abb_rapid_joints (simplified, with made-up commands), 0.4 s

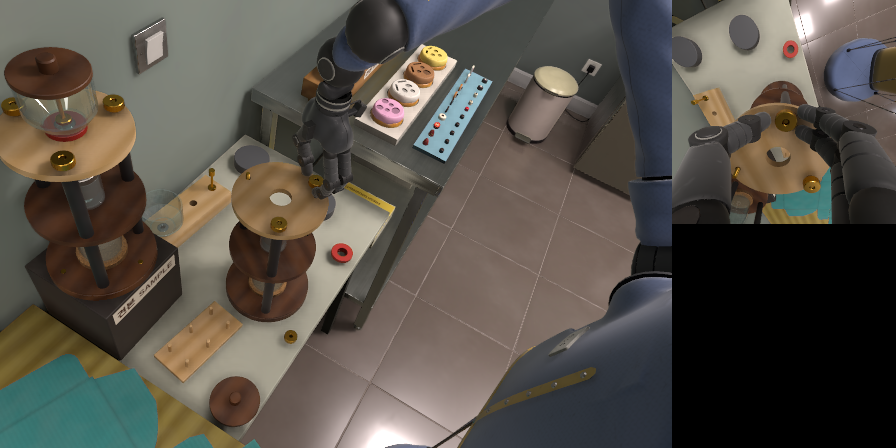R joints 135 23 -125 114 -59 31 10, 676 -70 1095, 0 0 -100, -98 22 0, 33, tips 0 -29 177, 15 27 178, -15 27 178. Torso joints 649. Camera 298 517 1816, 29 -56 -77, -75 -64 18
MoveAbsJ [134.6,22.5,-125.3,114.5,-59.3,30.5,10.0], v10, fine, tool0;
g_MoveTo 33.2;
Set_thumb [0.0,-28.8,176.9];
Set_index [15.2,26.8,178.2];
Set_middle [-15.2,26.9,178.2];
Set_torso [648.5];

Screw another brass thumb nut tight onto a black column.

MoveAbsJ [137.6,20.5,-129.5,114.8,-54.2,31.9,-32.9], v50, fine, tool0;
g_MoveTo 33.3;
Set_thumb [0.0,-28.9,176.9];
Set_index [15.2,26.6,178.1];
Set_middle [-15.2,27.5,178.1];
